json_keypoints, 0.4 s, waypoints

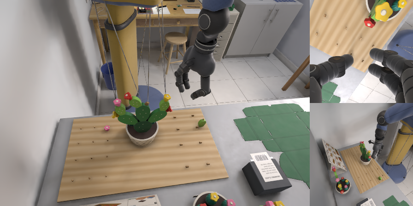R 426 -645 300, -4 3 -100, -80 60 5, 27, tips 0 -25 176, 15 24 178, -15 24 178. Base. Camera 411 -1126 740, -15 65 -75, 96 28 4
{"arm": {"points": [430.5, -648.5, 420.1, 444.2, -659.4, 299.1, 407.0, -631.2, 301.4], "thumb": [0.0, -25.4, 176.1], "index": [15.2, 23.6, 178.1], "middle": [-15.2, 24.1, 178.0]}, "base": [0.0, 0.0, 0.000]}

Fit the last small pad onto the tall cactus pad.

{"arm": {"points": [481.1, -608.7, 299.8, 510.7, -613.3, 181.3, 479.8, -578.6, 181.4], "thumb": [0.0, -25.6, 176.1], "index": [15.2, 23.1, 178.2], "middle": [-15.2, 24.2, 177.9]}, "base": [0.1, 0.0, 0.000]}
